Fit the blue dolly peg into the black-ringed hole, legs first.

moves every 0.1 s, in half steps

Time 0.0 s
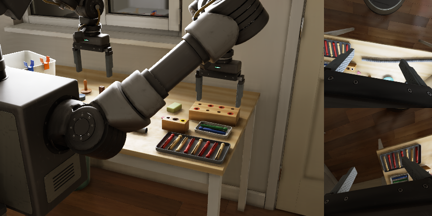C524 R542613503500600500410500544110e539537441 L445602539500600500410500544110e381513516

hold
hold
R504498498500498500500
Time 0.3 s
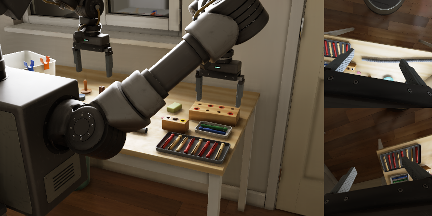C524 R542613503500600500410500544110e539537441 L445602539500600500410500544110e381513516

R508494492502496500500
R514492488504494498500
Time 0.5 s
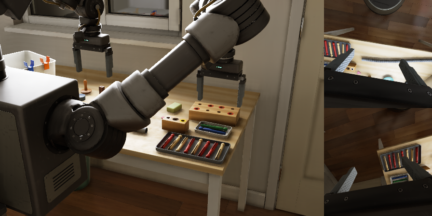C524 R543613502500600501410500543110e539537440 L445602539500600500410500544110e381513516

R522488483506492498500
R525486477506490496500
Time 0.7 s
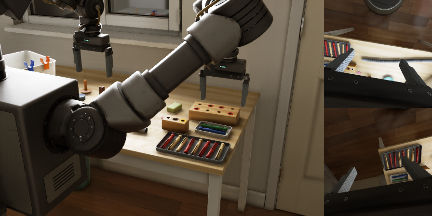C524 R546611500501600503408500540110e540537437 L445602539500600500410500544110e381513516

R531484473508488496500
R535482469510486496500
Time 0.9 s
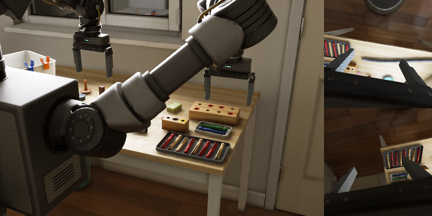C524 R549610497503600507406500535110e541537432 L445602539500600500410500544110e381513516

R539482463510482496500
R539484457510480494500
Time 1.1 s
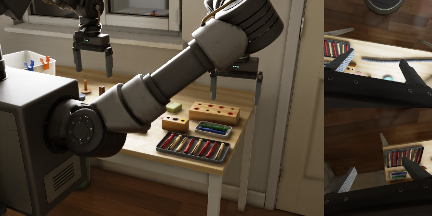C524 R554608493503599511404500529110e542537426 L445602539500600500410500544110e381513516

R541486453512476492500
R541488451512474492500
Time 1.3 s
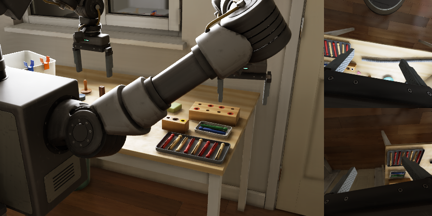C524 R558606487505599516402502520110e543539418 L445602539500600500410500544110e381513516

R540492449512472492500
R536498449514468492500
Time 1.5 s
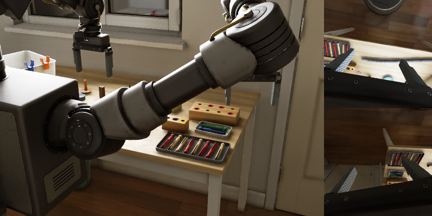C524 R562606482506598521400504509110e545542410 L445602539500600500410500544110e381513516

R535506451514466490500
R531512453514462488500e510550424
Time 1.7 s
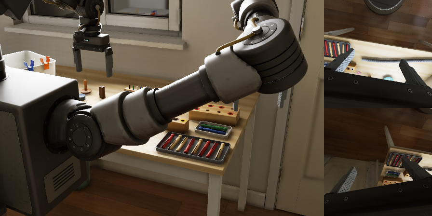C524 R566607477507596527400508496110e546548401 L445602539500600500410500544110e381513516

R527518457514458486500e510558428
R519524465516454484500e512572434
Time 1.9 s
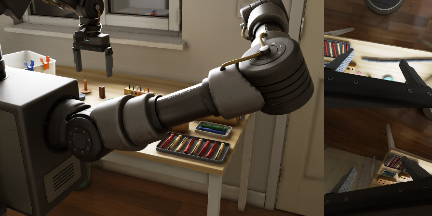C524 R569609472507594534403514480110e548554393 L445602539500600500410500544110e381513516

R513532476518452483500e512582444
R508538488517448481500
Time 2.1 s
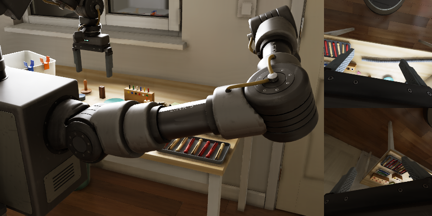C524 R570612470505591541409522464110e549563387 L445602539500600500410500544110e381513516

R504540502517448479500
R499542518519446477500e518604485
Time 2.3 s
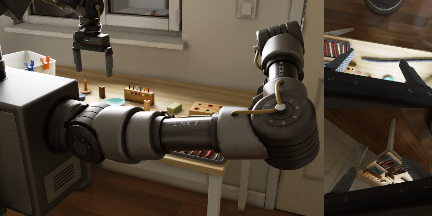C524 R570617471504587548420531449110e551574383 L445602538500600500410500544110e381513516

R497544532519448477500e516598498
R499548548521452479500e516600514
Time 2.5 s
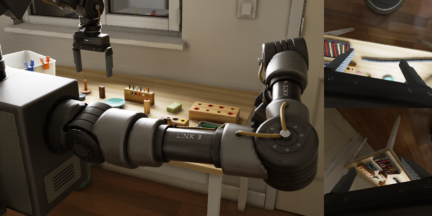C524 R570621475500583556434542438110e553584383 L445602539500600500410500544110e381513516

R502550560522458483500e519598531
R502552572520464485500e520592551
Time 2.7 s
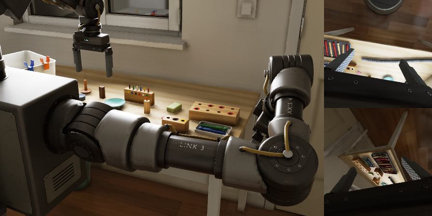C524 R570627482496579562446550432110e554595386 L445602538500600500410500544110e381513516

R505550588518468487500
R503554600514472492500
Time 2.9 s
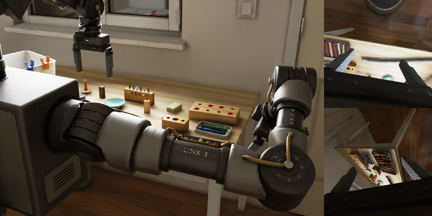C524 R571633491492575566457556430110e556604393 L445602538500600500410500544110e381513516

R499552608510474490500e515552592
R492550618508474488500e511538598
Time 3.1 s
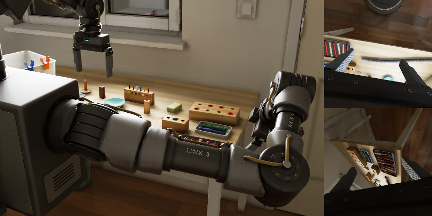C524 R570638503488573567466560428110e558610403 L445602539500600500410500544110e381513516

R486542622506474484500e509522608
R480534627503472478500e503514614
